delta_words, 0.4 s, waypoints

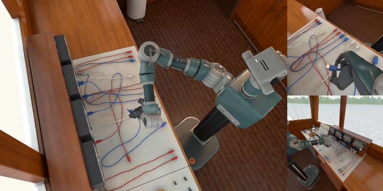R 23 1075 441, -72 69 9, 52 45 73, 4, tips 18 33 106, 20 59 108, 6 45 63, -10 42 56, -22 42 51. Base. Camera 1985, 7 89 46, 100 -8 0

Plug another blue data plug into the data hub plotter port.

R left 74 down 3 near 12 tipaway 9 ccw 39 tipright 8 close 4t501511495i501489494m500499501r500500500l500500500
